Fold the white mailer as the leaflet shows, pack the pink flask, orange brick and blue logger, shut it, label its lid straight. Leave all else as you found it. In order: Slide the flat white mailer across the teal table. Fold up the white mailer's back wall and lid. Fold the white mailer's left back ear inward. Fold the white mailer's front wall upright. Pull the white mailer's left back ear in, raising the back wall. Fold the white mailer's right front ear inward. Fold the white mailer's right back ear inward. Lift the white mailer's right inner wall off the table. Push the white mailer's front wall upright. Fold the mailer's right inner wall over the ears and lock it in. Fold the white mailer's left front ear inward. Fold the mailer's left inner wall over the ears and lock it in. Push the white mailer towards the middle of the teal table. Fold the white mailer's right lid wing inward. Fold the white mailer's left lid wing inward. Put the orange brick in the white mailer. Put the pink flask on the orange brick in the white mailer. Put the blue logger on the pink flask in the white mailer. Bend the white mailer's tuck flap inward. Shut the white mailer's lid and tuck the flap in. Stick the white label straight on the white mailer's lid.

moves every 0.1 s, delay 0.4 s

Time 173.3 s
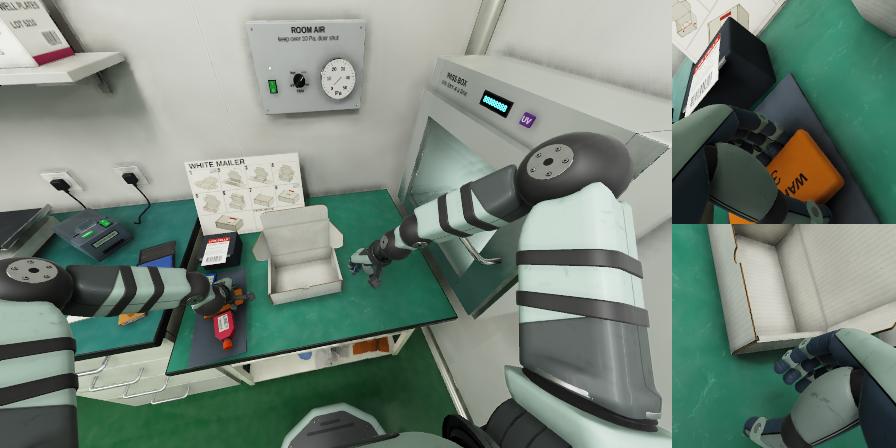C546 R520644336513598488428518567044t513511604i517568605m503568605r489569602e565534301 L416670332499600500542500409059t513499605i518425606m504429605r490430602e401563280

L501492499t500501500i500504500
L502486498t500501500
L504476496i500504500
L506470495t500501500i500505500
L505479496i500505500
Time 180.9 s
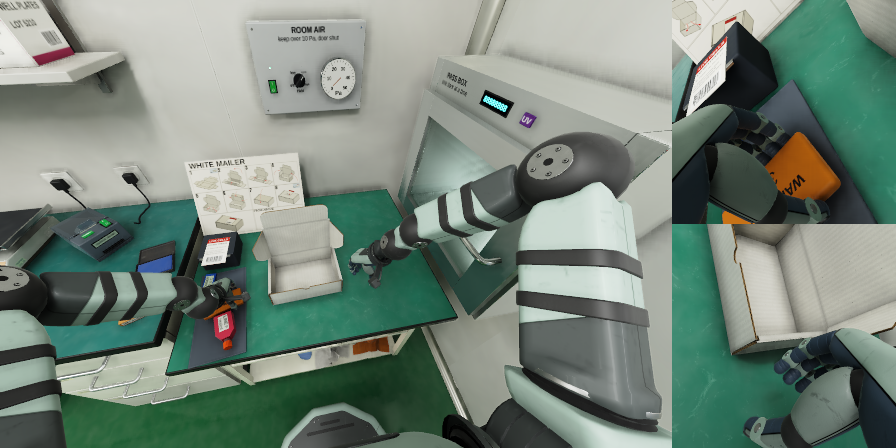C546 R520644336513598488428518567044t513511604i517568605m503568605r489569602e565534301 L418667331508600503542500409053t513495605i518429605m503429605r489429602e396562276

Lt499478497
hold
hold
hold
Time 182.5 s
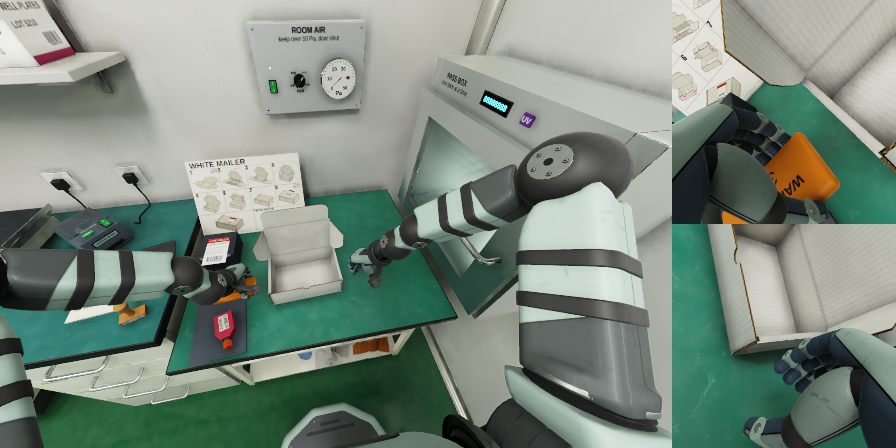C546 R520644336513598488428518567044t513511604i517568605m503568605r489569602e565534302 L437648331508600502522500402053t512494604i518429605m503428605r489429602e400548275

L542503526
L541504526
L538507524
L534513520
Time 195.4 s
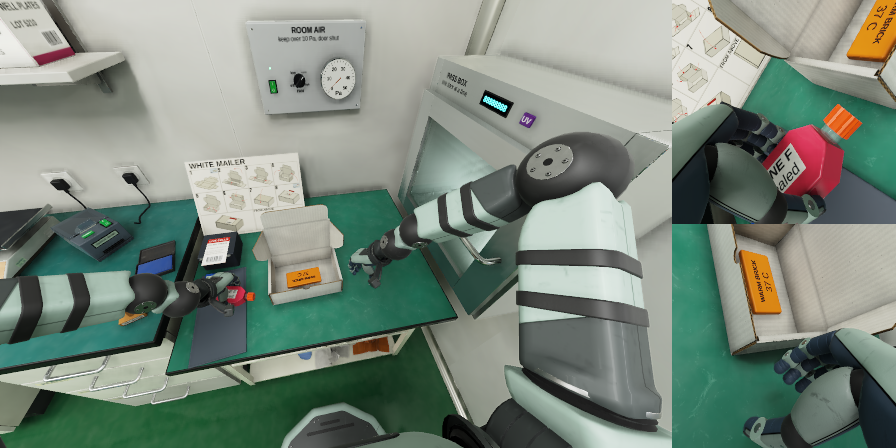C546 R520644336513598488428518567044t513511604i517568605m503568605r489569602e565534302 L424651325500600500499500400046t513490604i518432605m504432605r490432602e391550265

L544497510e538502528
L547497512
L547498516
L544499521
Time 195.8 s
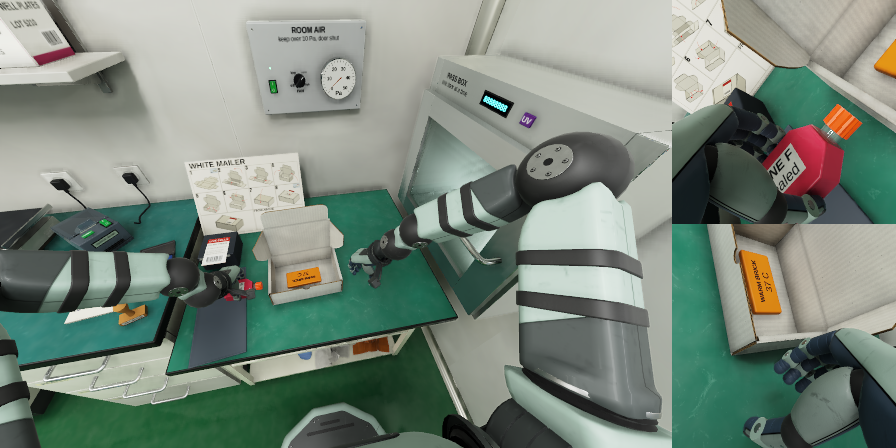C546 R520644336513598488428518567044t513511604i517568605m503568605r489569602e565534302 L430649329499600500520500402046t513490604i518432605m504432605r490432602e401547275

L541500525
L539503528
L534507528
L528515523
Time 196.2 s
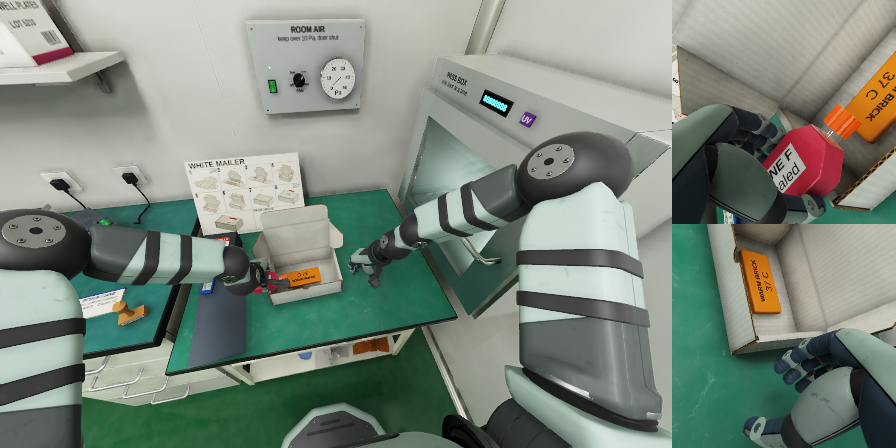C546 R520644336513598488428518567044t513511604i517568605m503568605r489569602e565534301 L449648336499600500522500402046t513490604i518432605m504432605r490432602e418548286

L519522516
L509526508
L502527502
L500523499
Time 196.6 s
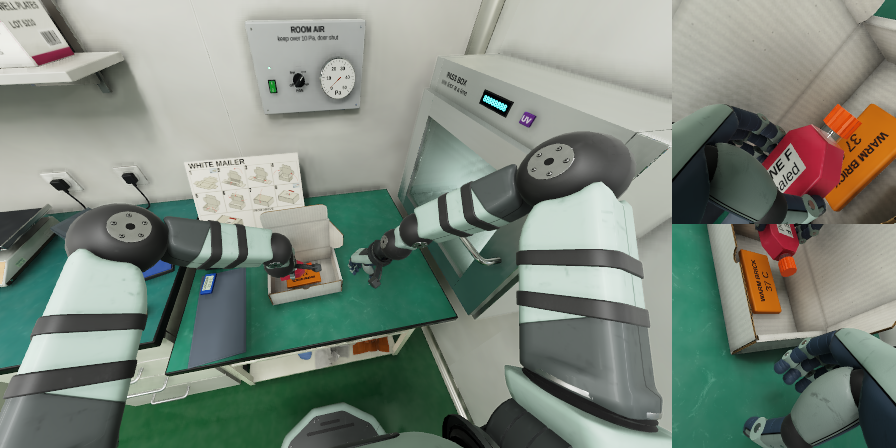C546 R519644336513598488428518567044t513511604i517568605m503568605r489569602e565534301 L466650348499600499522500402046t513490604i518432605m504432605r490432602e435553293

L499517499
L499508499
Lt501481497i500510499m500505499r499503499
hold
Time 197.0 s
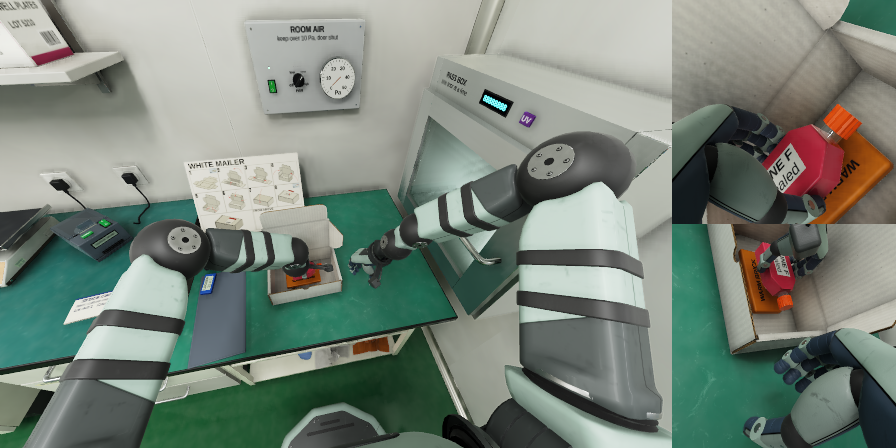C546 R519644336513598488428518567044t513511604i517568605m503568605r489569602e565534301 L472661352499600499522500402046t513490604i518432605m504432605r490432602e442563296

hold
hold
hold
L498499498
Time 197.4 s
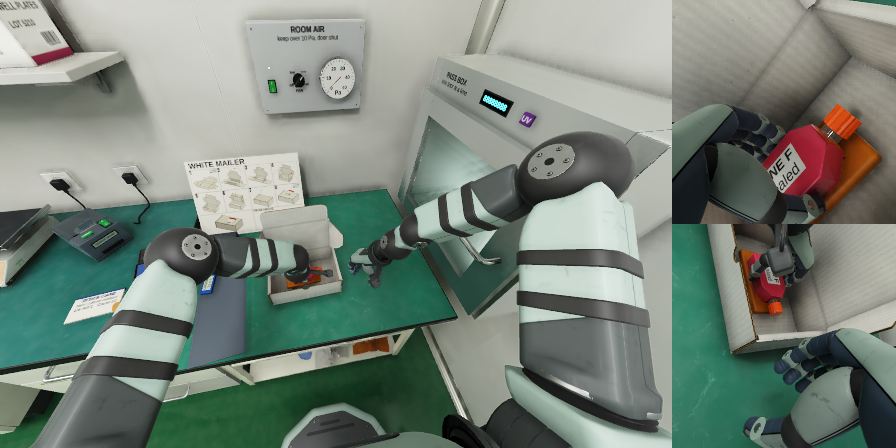C546 R519644336513598488428518567044t513511604i517568605m503568605r489569602e565534301 L471666352499600500522500402046t513490604i518432605m503432605r489432602e443567296

hold
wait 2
Lt500491500i500505500m500502500r500501500
Lt501500500i500501500m500501500r500501500
Lt500501500i500499500m500499500r500499500
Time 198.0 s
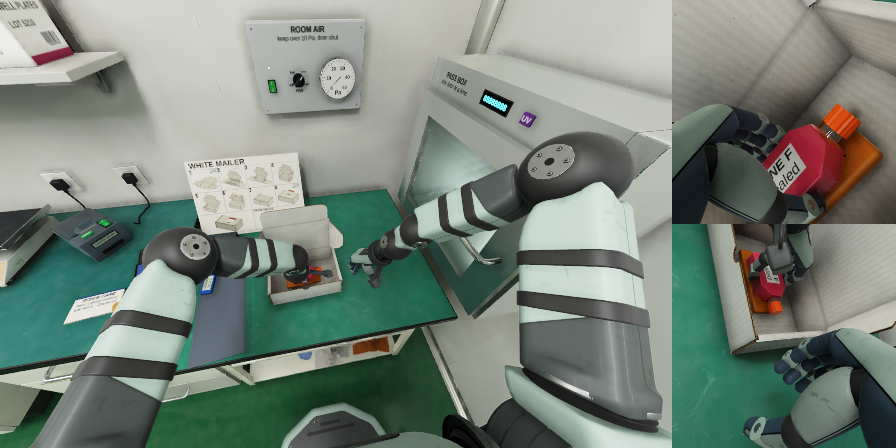C546 R519644336513598488428518567044t513511604i517568605m503568605r489569602e565534301 L471666352499600500522500402046t513490604i518432605m503432605r489432602e442566296

hold
Lt499500500i500499500m500498500r500498500
Li500499500r500498500
Lt500505500i500495500m500495500r500495500
Lt500507500i500493500m500493500r500492500
Lt500505500r501494500
Lr501496500
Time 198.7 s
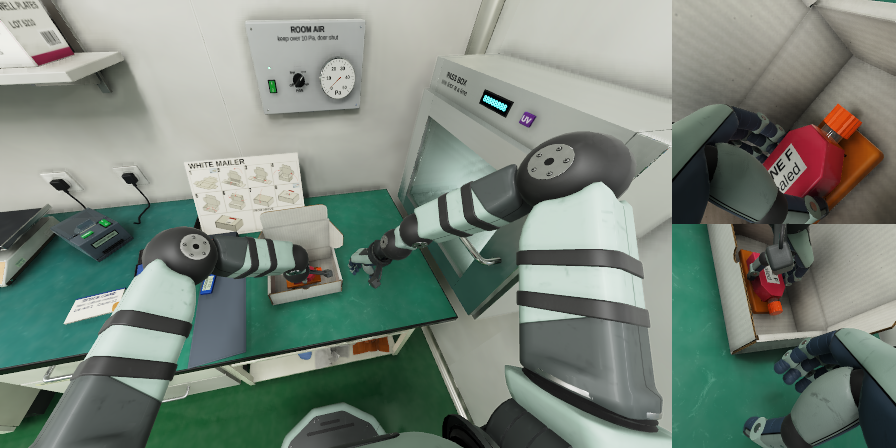C546 R519644336513598488428518567044t513511604i517568605m503568605r489569602e565534301 L471666352499600500522500402050t513493604i518430605m503430605r489431602e442566296

hold
hold
hold
L500498499
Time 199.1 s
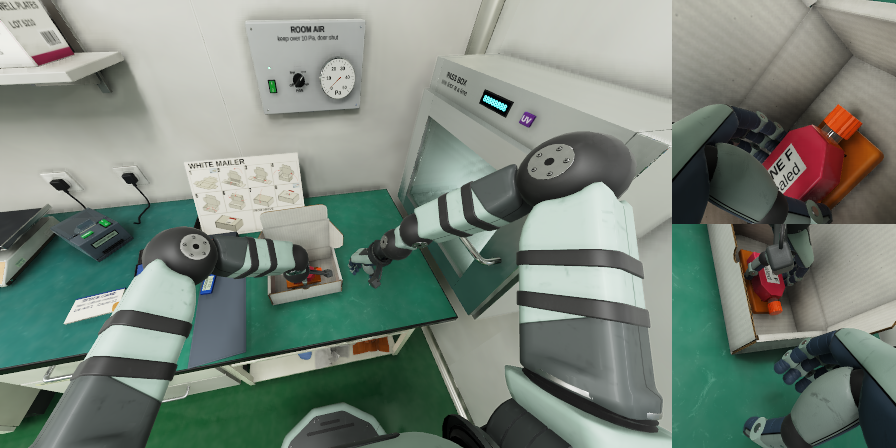C546 R519644336513598488428518567044t513511604i517568605m503568605r489569602e565534301 L471666352499600500522500402061t513498605i518424605m503424605r489424602e442566296

L500496499
L500492499
L498483498e492491498
L497472496
L491468491
L483470484
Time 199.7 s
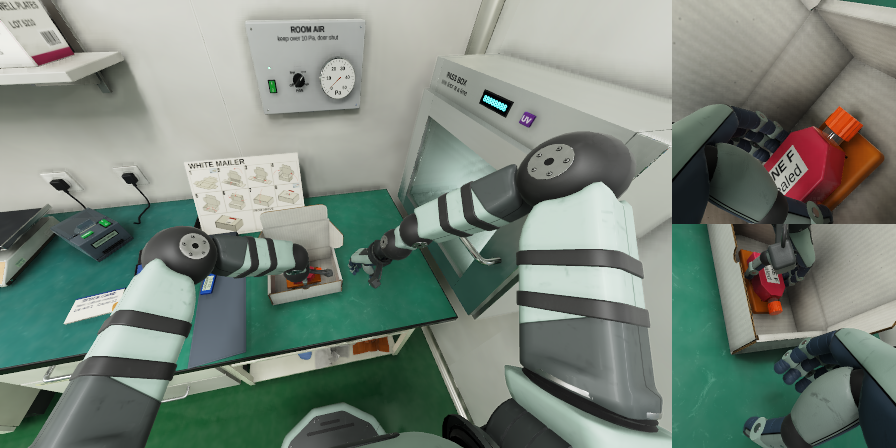C546 R519644336513598488428518567044t513511604i517568605m503568605r489569602e565534301 L471665352499600500522500402063t513498604i518423605m503423605r490423602e443566296

L473478476
L465487469
L460494468
L457497470
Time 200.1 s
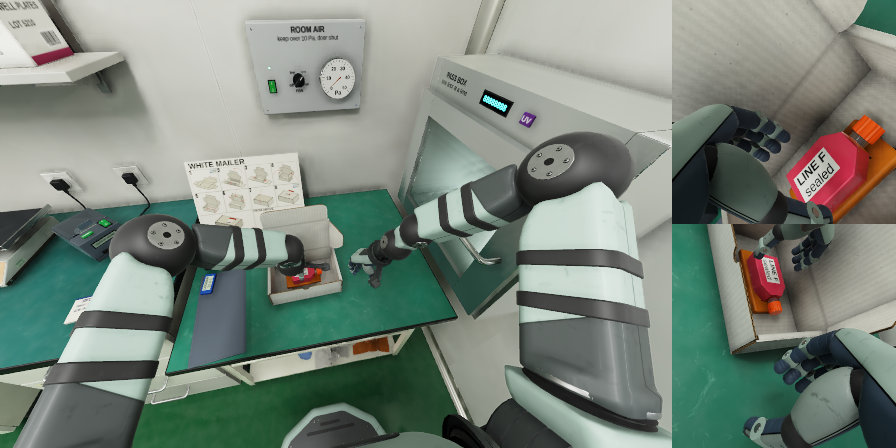C546 R519644336513598488428518567044t513511604i517568605m503568605r489569602e565534301 L469654350499600500522500402063t513498604i518423605m503423605r490423602e438558295

L455498475
L452499480
L455500486500502500500e456502474
L460501490501505501500
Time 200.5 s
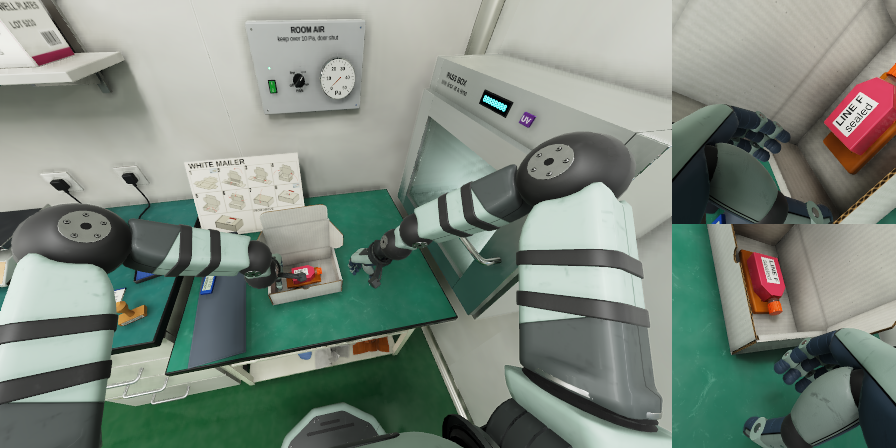C546 R520644336513598488428518567044t513511604i517568605m503568605r489569602e565534301 L454649338499600500522500402063t513498604i518423605m503423605r490423602e424549289

L467501496501510502500
L477502500501514502500
L483501503502517503500
L486502505502519503500
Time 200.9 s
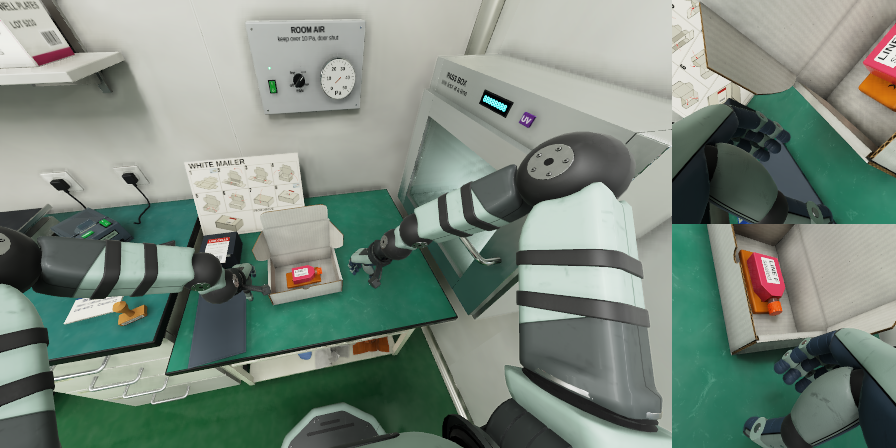C546 R520644336513598488428518567044t513511604i517568605m503568605r489569602e565534301 L437648331500600500521500402063t513498604i518423605m503423605r490423602e406547279

L487502505502519503500
L487503504503519503500
L487503504503520504500
L487503504502520504500
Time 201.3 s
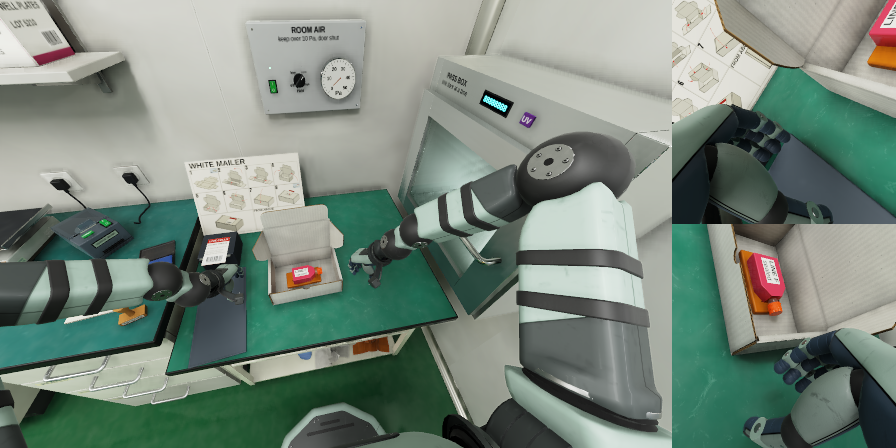C546 R520644336513598488428518567044t513511604i517568605m503568605r489569602e565534302 L425650331496600503499503400063t513498604i518423605m503423605r490423602e395549270

L487502504502519503500
L487502504502519503500
L487502504502519503500
L487502504502519503500
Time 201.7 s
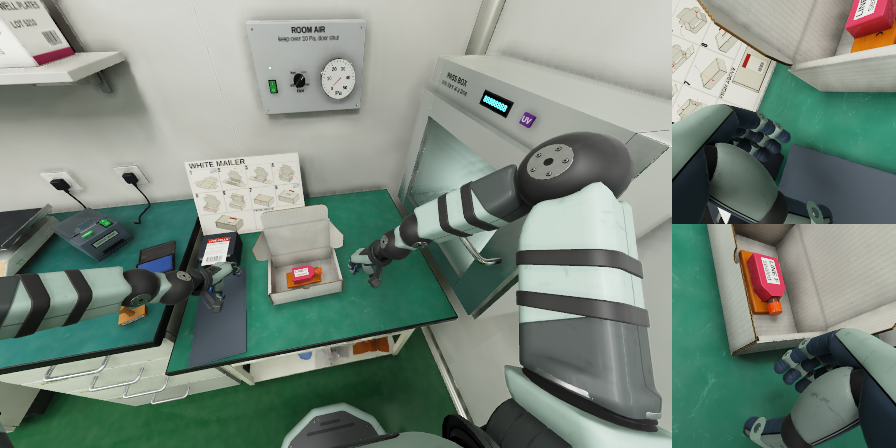C546 R520644336513598488428518567044t513511604i517568605m503568605r489569602e565534302 L419651333493599508470505405063t513498604i518423605m503423605r490423602e390552265

L487502504502518503500
L487502504502519503500e500509504
L487502504502519503500
L487503504502519503500
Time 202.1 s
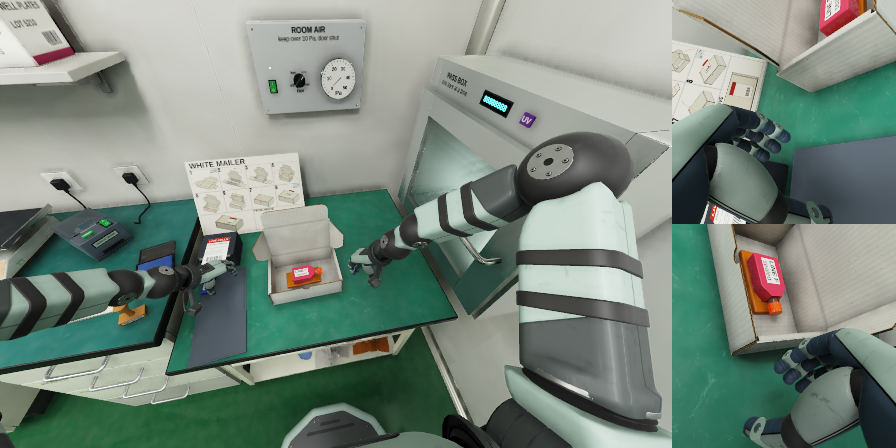C546 R520644336513598488428518567044t513511604i517568605m503568605r489569602e565534302 L413652336492599513444506417063t513498604i518423605m503423605r490423602e388554264

L487502505502518503500
L487502504502518503500
L487502504502519503500
L487502504502519503500
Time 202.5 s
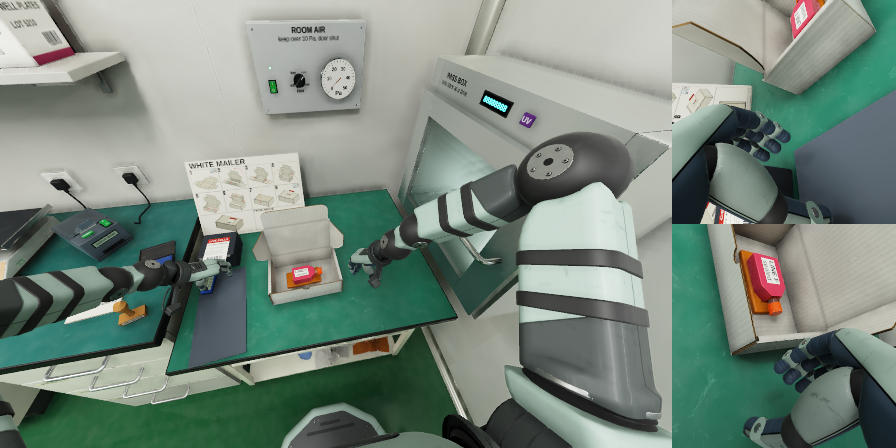C546 R520644336513598488428518567044t513511604i517568605m503568605r489569602e565534302 L407654338492598518423505437063t513498604i518423605m503423605r490423602e388557265

L486503505502518503500
L486505505502516503500
L485509506502513502500
L483514507502509502500
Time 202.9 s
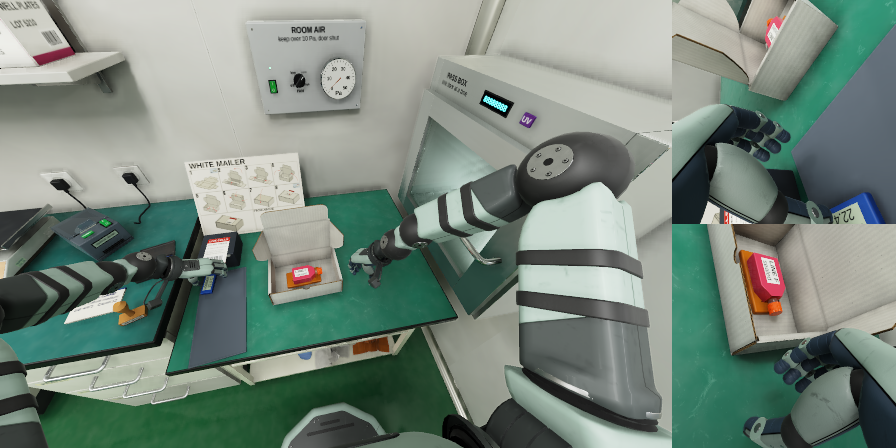C546 R520644336513598488428518567044t513511604i517568605m503568605r489569602e565534302 L401655340494597523408503461063t513498604i518423605m503423605r490423602e390562269

L486513505501504501500
L493506502
hold
hold
